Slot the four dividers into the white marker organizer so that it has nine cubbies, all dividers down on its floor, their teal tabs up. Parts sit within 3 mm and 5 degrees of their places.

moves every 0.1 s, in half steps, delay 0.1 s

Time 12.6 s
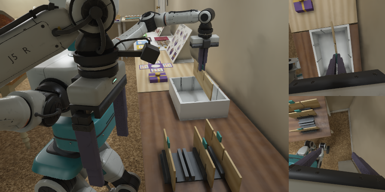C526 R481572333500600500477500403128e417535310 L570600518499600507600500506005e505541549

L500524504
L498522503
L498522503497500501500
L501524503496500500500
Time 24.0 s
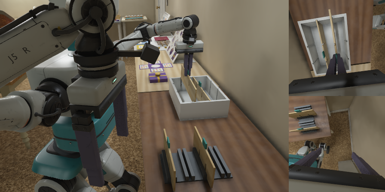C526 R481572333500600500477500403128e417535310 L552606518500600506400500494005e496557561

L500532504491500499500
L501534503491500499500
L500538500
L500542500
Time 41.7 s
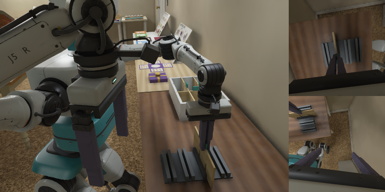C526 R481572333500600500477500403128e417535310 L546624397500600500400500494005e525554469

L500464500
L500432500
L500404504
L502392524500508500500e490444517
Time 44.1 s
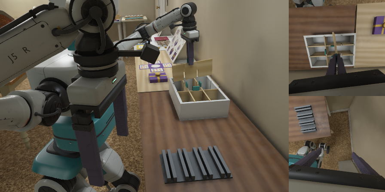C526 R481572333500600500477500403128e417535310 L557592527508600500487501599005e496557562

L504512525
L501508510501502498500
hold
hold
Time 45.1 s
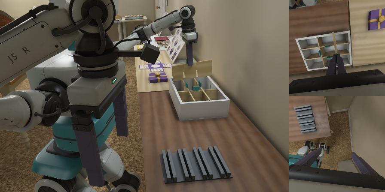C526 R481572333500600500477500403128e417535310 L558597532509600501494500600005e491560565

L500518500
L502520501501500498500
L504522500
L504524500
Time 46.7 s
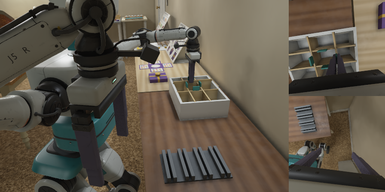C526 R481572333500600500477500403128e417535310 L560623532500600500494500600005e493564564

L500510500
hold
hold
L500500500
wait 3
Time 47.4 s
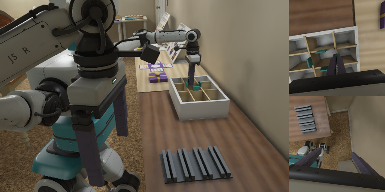C526 R481572333500600500477500403128e417535310 L560624532500600500494500600005e493565564

L500500500500500500517
hold
hold
hold
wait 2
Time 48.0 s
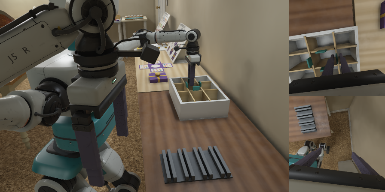C526 R481572333500600500477500403128e417535310 L560624532500600500494500600022e493565564

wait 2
L500490500500500500512
L500474500
L498442499
L495412497
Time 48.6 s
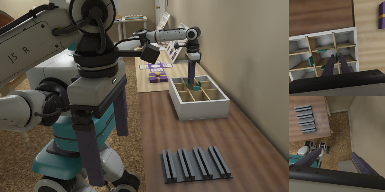C526 R481572333500600500477500403128e417535310 L560617532500600500494500600034e493563564

L479398492
L463402488
L445426484
L432454478
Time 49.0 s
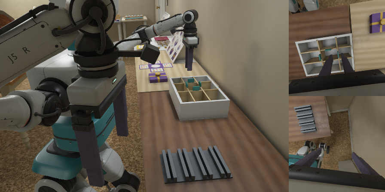C526 R481572333500600500477500403128e417535310 L552597530501600500494500600034e493560564

L432480478e469498517
L441496482e470498515
L461502487e481498509
L481502493
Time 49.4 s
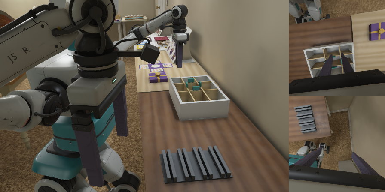C526 R481572333500600500477500403128e417535310 L540594526501600501494499600034e487560567

hold
hold
hold
hold
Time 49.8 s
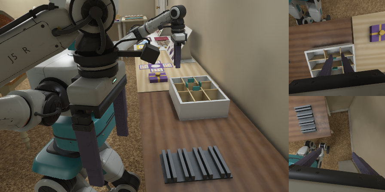C526 R481572333500600500477500403128e417535310 L539594525500600500494500600034e486560567

hold
hold
hold
hold
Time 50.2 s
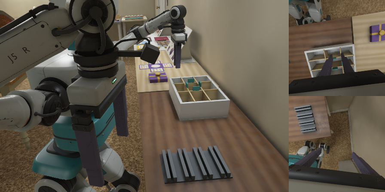C526 R481572333500600500477500403128e417535310 L539595525500600500494500600034e486560567

hold
hold
hold
hold
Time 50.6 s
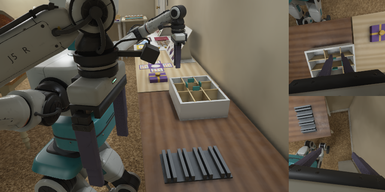C526 R481572333500600500477500403128e417535310 L540595525500600500494500600034e486560567

done
